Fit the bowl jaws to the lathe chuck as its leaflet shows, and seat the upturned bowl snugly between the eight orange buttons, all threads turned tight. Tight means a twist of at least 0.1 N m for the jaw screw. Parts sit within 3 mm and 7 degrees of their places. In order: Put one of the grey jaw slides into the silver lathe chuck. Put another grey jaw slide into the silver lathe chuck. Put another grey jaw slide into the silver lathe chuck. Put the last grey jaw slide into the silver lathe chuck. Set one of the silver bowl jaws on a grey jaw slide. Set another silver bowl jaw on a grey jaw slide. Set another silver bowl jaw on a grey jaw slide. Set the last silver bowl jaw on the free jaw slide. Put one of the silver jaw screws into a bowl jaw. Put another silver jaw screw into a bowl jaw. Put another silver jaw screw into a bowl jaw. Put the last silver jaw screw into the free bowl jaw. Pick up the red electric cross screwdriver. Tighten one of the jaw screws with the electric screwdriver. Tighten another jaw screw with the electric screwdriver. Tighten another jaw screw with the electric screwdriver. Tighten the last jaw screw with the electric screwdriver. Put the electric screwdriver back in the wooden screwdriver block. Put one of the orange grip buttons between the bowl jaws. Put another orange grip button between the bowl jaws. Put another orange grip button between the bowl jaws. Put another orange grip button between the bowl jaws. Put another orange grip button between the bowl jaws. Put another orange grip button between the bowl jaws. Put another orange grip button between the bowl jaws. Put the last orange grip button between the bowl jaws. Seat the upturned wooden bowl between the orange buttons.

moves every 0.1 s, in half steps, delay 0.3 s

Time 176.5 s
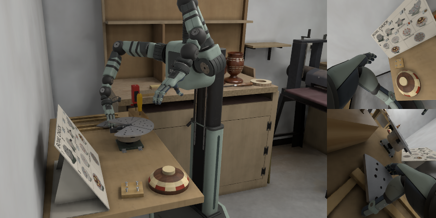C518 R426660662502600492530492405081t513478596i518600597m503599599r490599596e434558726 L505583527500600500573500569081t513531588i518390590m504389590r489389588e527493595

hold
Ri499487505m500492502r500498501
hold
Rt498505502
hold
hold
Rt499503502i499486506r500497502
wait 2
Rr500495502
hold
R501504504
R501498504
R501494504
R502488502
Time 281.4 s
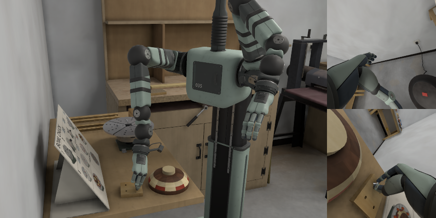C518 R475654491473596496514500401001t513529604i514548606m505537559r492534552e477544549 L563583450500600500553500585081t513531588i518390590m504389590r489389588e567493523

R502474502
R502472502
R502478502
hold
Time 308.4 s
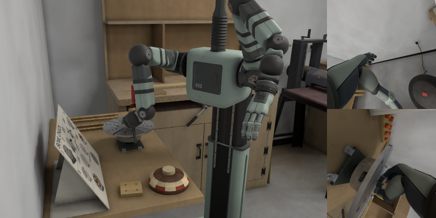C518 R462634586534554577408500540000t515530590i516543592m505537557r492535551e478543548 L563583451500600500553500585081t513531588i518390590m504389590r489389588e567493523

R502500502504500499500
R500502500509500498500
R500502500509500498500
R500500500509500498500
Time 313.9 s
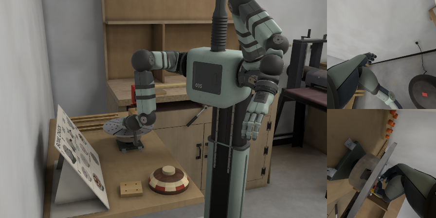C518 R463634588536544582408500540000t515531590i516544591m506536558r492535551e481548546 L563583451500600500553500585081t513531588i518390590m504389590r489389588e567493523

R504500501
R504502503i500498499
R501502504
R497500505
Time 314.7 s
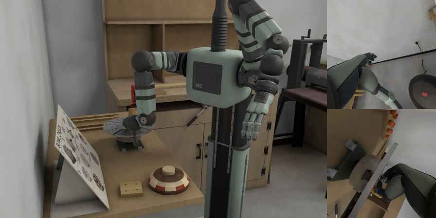C518 R463634588536544582408500540000t514532590i516543591m506536558r492535551e480548545 L563583450500600500553500585081t513531588i518390590m504389590r489389588e567493523

R504502501
hold
hold
R500500502
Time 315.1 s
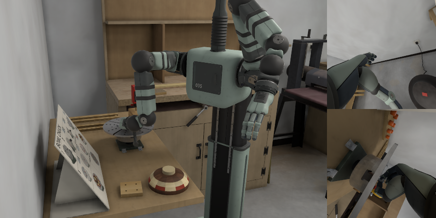C518 R463635587536544582408500540000t514532590i516543591m506536558r492535551e481549545 L563583451500600500553500585081t513531588i518390590m504389590r489389588e567493523

hold
hold
hold
Rt501500500i500499500r500500501
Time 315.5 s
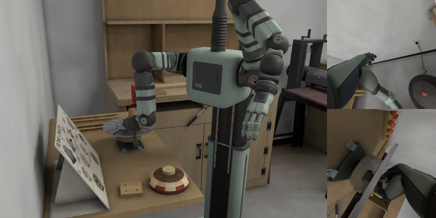C518 R463635587536544582408500540000t514532590i516543591m506536558r492535551e481549545 L563583451500600500553500585081t513531588i518390590m504389590r489389588e567493523

Rt500496501i499505501m500500502r500499502
Rt500492502i498512501m500499503r500499504
Rt500490502i498514500r500499504
Ri499511500m500500502
Rt500496499i499505500m500501502
Ri500501500
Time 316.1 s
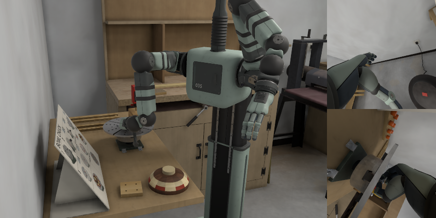C518 R463635587536544582408500540000t514529591i515547592m506536559r492534553e481549545 L563583450500600500553500585081t513531588i518390590m504389590r489389588e567493523

hold
hold
hold
R502492502
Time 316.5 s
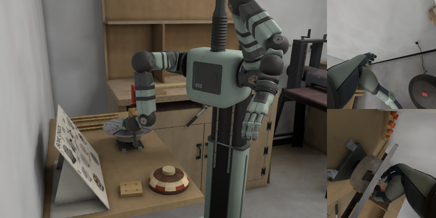C518 R463635587536544582408500540012t514522590i514557592m506536562r492534555e481549545 L563583451500600500553500585081t513531588i518390590m504389590r489389588e567493523

R502480502
R499464504
R499450504
R502444502
R502448502
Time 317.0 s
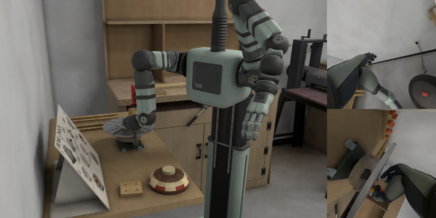C518 R463632587536544582408500540012t514522590i514557592m506537562r492534555e481545546 L563583450500600500553500585081t513531588i518390590m504389590r489389588e567493523

R502460502
R500476502
R500488502
hold
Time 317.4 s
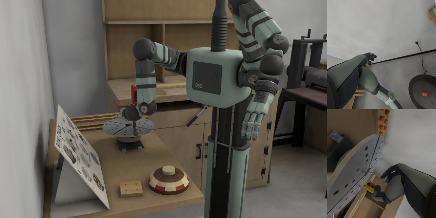C518 R463622587536545582408500540012t514522590i514557592m506537562r492534555e482536548 L563583451500600500553500585081t513531588i518390590m504389590r489389588e567493523

hold
hold
B499500497
B498501487
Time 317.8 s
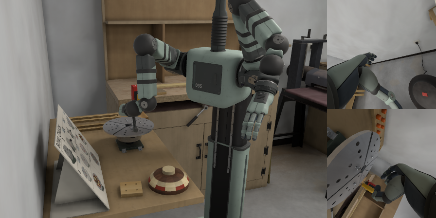C518 R463618587536544582408500540012t514522590i514557592m506537562r492534555e483533549 L563583450500600500553500585081t513531588i518390590m504389590r489389588e567493523

B495501472
B492502459
B490503448
B489503439
B488503432
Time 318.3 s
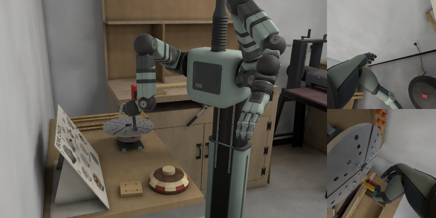C518 R465618594541544580411500546012t514522590i514557592m506537562r492534555e482533557 L556583451500600500558500582081t513531588i518390590m504389590r489389588e564493524

B488504429
B487504429
B488503432
B489503439
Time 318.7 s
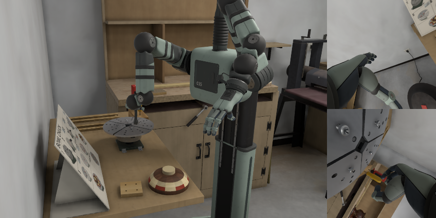C518 R473619617556545570422500562012t514522590i514557592m506537562r492534555e482533577 L535583459500600500572500569081t513531588i518390590m504389590r489389588e556493529

B490503447
B492502458
B495501471
B498500486
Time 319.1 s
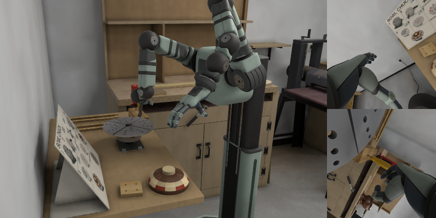C518 R484619636567545559434500575012t514522590i514557592m506537562r492534555e485533593 L517583470500600500584500555081t513531588i518390590m504389590r489389588e551493534

hold
hold
hold
hold
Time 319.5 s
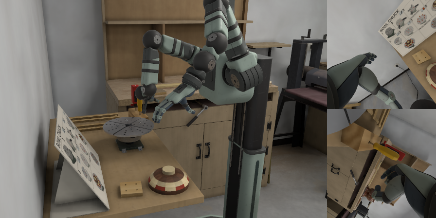C518 R491619646573545552442500581012t514522590i514557592m506537562r492534555e488533602 L508582477500600500588500547081t513531588i518390590m504389590r489389588e548494537

hold
hold
hold
R500498502
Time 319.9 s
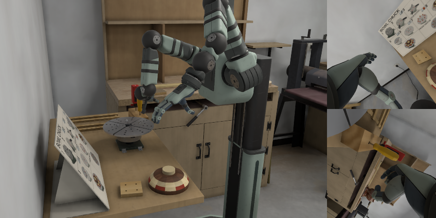C518 R491619645573544553441500581012t514522590i514557592m506537562r492534555e488533602 L508583476500600500588500547081t513531588i518390590m504389590r489389588e548493537

R496490507497502504500
R491480514494502511500
R480466529488504520500
R471452541480508527500
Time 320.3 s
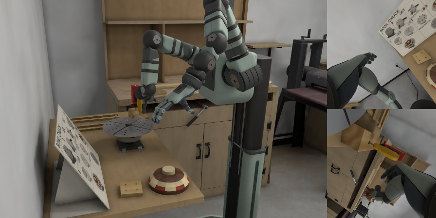C518 R491618645573544552441500581012t514522590i514557592m506537562r492534555e488533602 L508583477500600500588500547081t513531588i518390590m504389590r489389588e548493537

R460440555474510538500
R450434563472512547500
R447440569471512551500
R447450571471512553500
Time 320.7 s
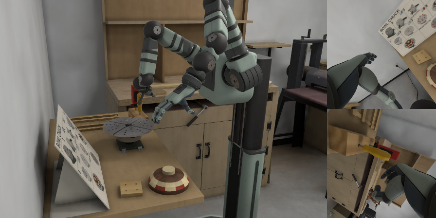C518 R486612651567559545445500583012t514522590i514557592m506537562r492534555e490521612 L508583476500600500588500547081t513531588i518390590m504389590r489389588e548493537

R445462570470514555500
R447474569473514554500
R453484560478512549500
R464494548484508540500
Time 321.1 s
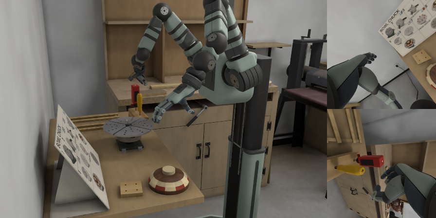C518 R471599666538591519455500589012t514522590i514557592m506537562r492534555e505500645 L508583477500600500588500547081t513531588i518390590m504389590r489389588e548493537

R475498532490506529500
R486496518494504519500
R496496507498502510500
R502498500
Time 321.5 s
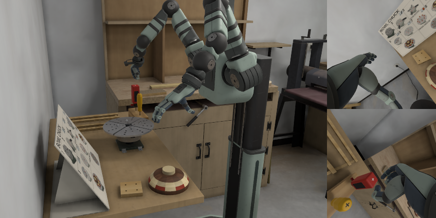C518 R460597678506600502462501593012t514522590i514557592m506537562r492534555e512500662 L508582477500600500588500547081t513531588i518390590m504389590r489389588e548494537

hold
hold
hold
hold
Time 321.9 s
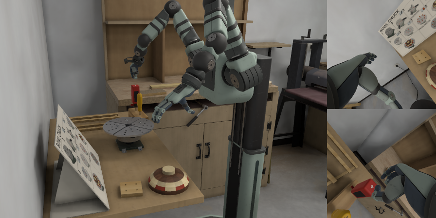C518 R459597680500600500464500593012t514522590i514557592m506537562r492534555e513500664 L508583477500600500588500547081t513531588i518390590m504389590r489389588e548494537

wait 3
Rt500499501i500501502m500500501
Rt500495507i499507509m499501510r500499504
Rt500483513i500520513m498508526r499502522
Rt500475512i501526510m498532539r498524543
Rt499475506i503522504m499550532r497548542
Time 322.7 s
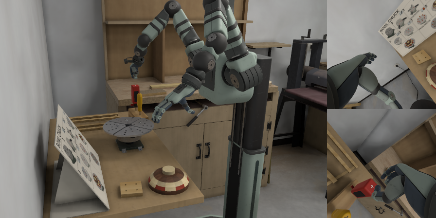C518 R459597680500600500464500593014t514521592i514559595m505536565r492533556e513500664 L508583477500600500588500547081t513531588i518390590m504389590r489389588e548494537

Rt499483501i504511500m500539517r499550525
Ri503505499m500523502r500531506
Rt499496499m500511499r500515498
Rr500509498
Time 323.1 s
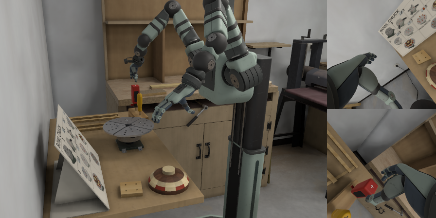C518 R459597680500600500464500593071t514496604i515586605m503573605r489564602e513500664 L508583477500600500588500547081t513531588i518390590m504389590r489389588e548494537

Rm500504500
hold
hold
hold
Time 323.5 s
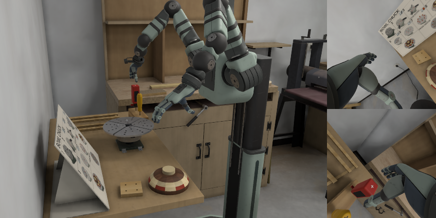C518 R459597680500600500464500593081t513490603i518589604m503589605r489588602e513500664 L508583477500600500588500547081t513531588i518390590m504389590r489389588e548494537

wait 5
R502504498t500503501i500498501m500497500r500497500
R502510498500502500500t500506501i500495501m500498500r500498500
R502516498i500494501m500495500r500495500
R502516498500502500500t500507502i500497501m500499501r500493500
R504518499500502500500t500516502i500493502m500495501r500493500e484514507
R502522498500502502500t500504500i500497500m500497500r500499500e482516509
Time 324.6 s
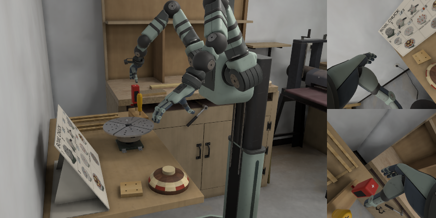C518 R459598680500600500464500593081t513492604i518587605m503588605r490588602e512500663 L508583477500600500588500547081t513531588i518390590m504389590r489389588e548494537

R502530498t500501499m500496499r500498500
R502538500m500496500r500498500
R502546498t500501500m500499500r500497500
R502550498t500509500i500496500m500497500
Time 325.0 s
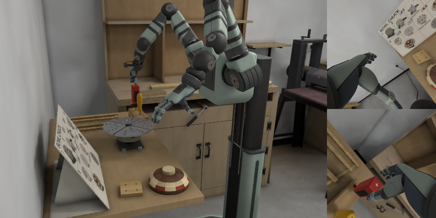C518 R459603679500600500466500594064t513504606i518579607m503583606r490581602e509503665 L508583477500600500588500547081t513531588i518390590m504389590r489389588e548494537

R502540500t500499500i500498500
R502526500
R504510499
hold
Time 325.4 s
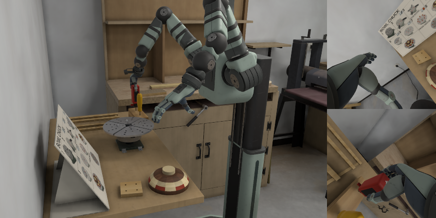C518 R459614680500600500466500594061t513505605i518578606m503580605r490579602e500510664 L508583477500600500588500547081t513531588i518390590m504389590r489389588e548494537

hold
Rt500501500i500499500m500498500r500498500
Rt500505500i500496500m500495500r500495500
Rm500495500r500495500
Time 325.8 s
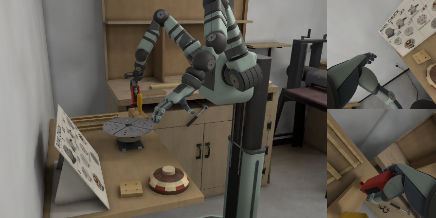C518 R459616680500600500466500594065t513500605i518578606m503579605r490579602e500511664 L508582477500600500588500547081t513531588i518390590m504389590r489389588e548494537

Rt500504500i500496500m500495500r500495500
Rt500504500i500496500m500495500r500495500
Rt500504500i500496500m500495500r500495500
Rt500504500i500496500m500495500r500495500
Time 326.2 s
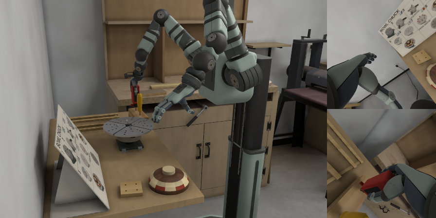C518 R459616680500600500466500594057t513504605i518575606m504574605r490575602e500511664 L508583477500600500588500547081t513531588i518390590m504389590r489389588e548494537

Rt500504500i500496500m500495500r500495500
Rt500504500i500496500m500495500r500495500
Rt500504500i500496500m500501500r500495500
Rt500504500i500495500m500502500r500495500
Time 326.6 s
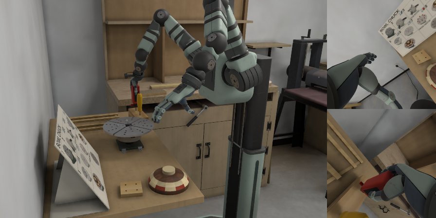C518 R459616680500600500466500594048t513508605i517570606m504569605r490569602e500511664 L508583477500600500588500547081t513531588i518390590m504389590r489389588e548494537

Rt500504500i500495500r499500500
Rt500504500i500499500r500501500
Rt500505499i500497499m500498499r500499500
Rt501515497i500490498m500495499r500497499
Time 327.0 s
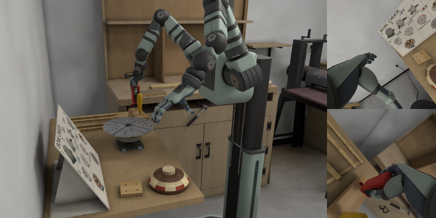C518 R459616680500600500466500594041t513513605i517565606m504568605r490565602e500511664 L508582477500600500588500547081t513531588i518390590m504389590r489389588e548494537

Rt502525494i500484497m500492499r500495499
Rt502526493i500482496m500493499r500495499
Rt502527492i499481496m500492499
Rt502527492r501495499
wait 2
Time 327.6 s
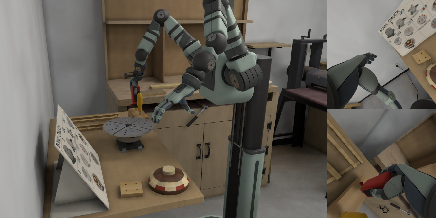C518 R459616680500600500466500594037t513516604i518565605m504565605r489565602e500511664 L508582477500600500588500547081t513531588i518390590m504389590r489389588e548494537

hold
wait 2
R500498498
hold
hold
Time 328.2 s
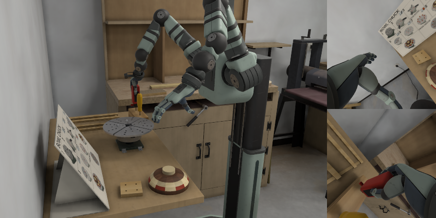C518 R459616680500600500466500594036t513516604i517564605m503565605r490565602e500511664 L508582477500600500588500547081t513531588i518390590m504389590r489389588e548494537

hold
R502486498
R502472498
R504450499
R505430497500502500500
R503410495
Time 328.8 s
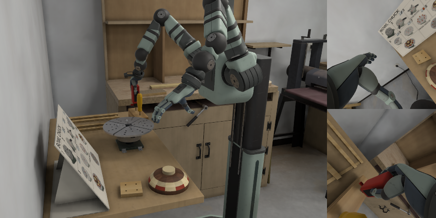C518 R458615680500600500466500594036t513516604i517564605m503565605r490564602e500510664 L508583477500600500588500547081t513531588i518390590m504389590r489389588e548494537

R500398490500504500500
R492404478500508500500
R485418462500510500500e516476460
R479440443500516500500e492488447
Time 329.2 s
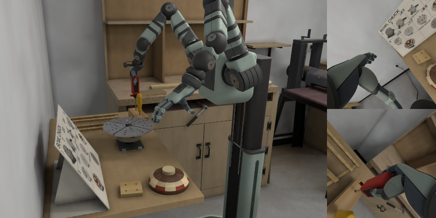C518 R458599679500600500467500594036t513516605i517564605m503565605r490564602e509502663 L508582477500600500588500547081t513531588i518390590m504389590r489389588e548493537

R476460428502520500500
R477478414502522498500
R482488407500524500500t500528492m500493498r500496500
R489496404500524500500
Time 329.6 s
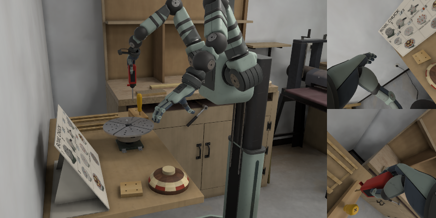C518 R454582667500600500478500598036t513516605i517564605m503565605r490564602e513496651 L508583477500600500588500547081t513531588i518390590m504389590r489389588e548494537

R495498403500524500500
R500500402500522500500e482520410
R506500401500520500500e490522408
R510500402498520500500e500524410
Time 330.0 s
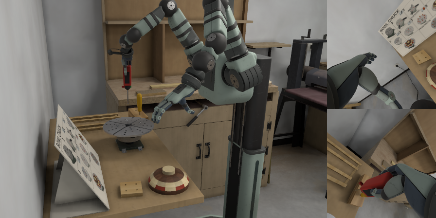C518 R450581646500600500497500600036t512515605i517564605m503565605r489564602e506499633 L508583477500600500588500547081t513531588i518390590m504389590r489389588e548494537

R515498407498520502500e507524416
R517498420500516500500
R515498438500512500500
R511498457500508500500
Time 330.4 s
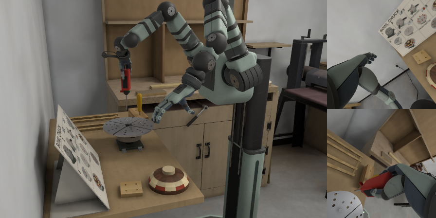C518 R451582626500600500511500599036t512515605i517564605m503564605r489564602e505503618 L508583477500600500588500547081t513531588i518390590m504389590r489389588e548493537

R509498477500506500500
R506498491
hold
hold
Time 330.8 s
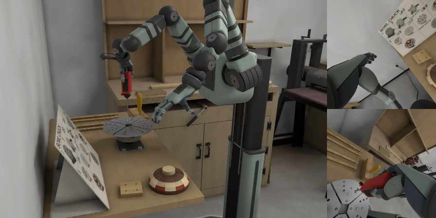C518 R453582612500600501520499598036t512515605i517564605m503564605r489564602e507508604 L508583476500600500588500547081t513531588i518390590m504389590r489389588e548493537

hold
hold
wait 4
R503498507
hold
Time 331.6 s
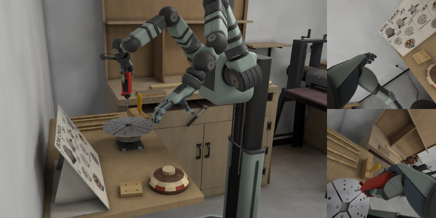C518 R454582612500600500520500598036t512515605i517564605m503564605r489564602e507508604 L508583477500600500588500547081t513531588i518390590m504389590r489389588e548493537

R503498505
hold
hold
R500504502496500499500
R497514504494500499500
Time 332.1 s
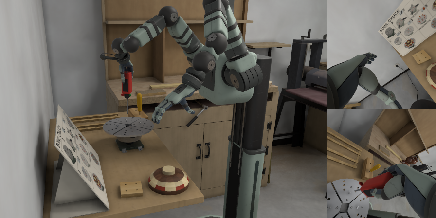C518 R453582613500600500520500598036t512515605i517564605m503564605r489564602e507507605 L508583477500600500588500547081t513531588i518390590m504389590r489389588e548493537

R495520505494500499500
R493522505494500499500
R495518503494500499500
R500514502
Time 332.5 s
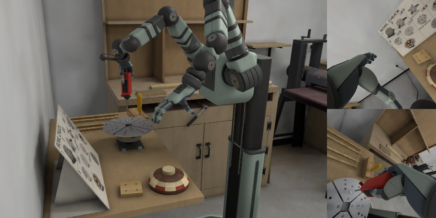C518 R453584613500600498520502598036t512515605i517564605m503564605r489564602e505508606 L508583477500600500588500547081t513531588i518390590m504389590r489389588e548493537

R504510501
R506506501
R504502503
hold
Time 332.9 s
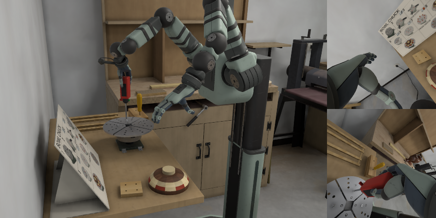C518 R451588613501600495520505598036t512515605i517564605m503564605r489564602e502509609 L508583477500600500588500547081t513531588i518390590m504389590r489389588e548493537

hold
hold
hold
R502504500
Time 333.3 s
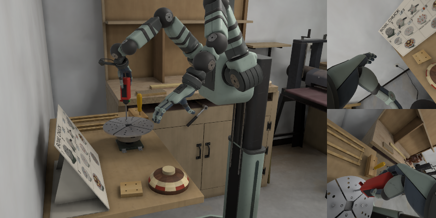C518 R452589613501600495520505598036t512515605i517564605m503564605r489564602e501509610 L508583477500600500588500547081t513531588i518390590m504389590r489389588e548493537

hold
R502504500
R502504500500502500500
R504506499
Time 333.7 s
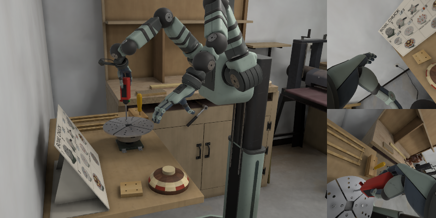C518 R451589613501600495520505598036t512515605i517564605m503564605r489564602e501509610 L508583477500600500588500547081t513531588i518390590m504389590r489389588e548493537

R504506501
R505504503
R505504505
R503506507
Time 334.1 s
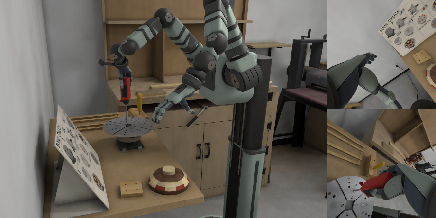C518 R452589612501600495521505598036t512515605i517564605m503564605r489564602e501510609 L508583477500600500588500547081t513531588i518390590m504389590r489389588e548493537

R501504506500502500500
R499504504
Rt503528491i501482496r500495499
R500506502
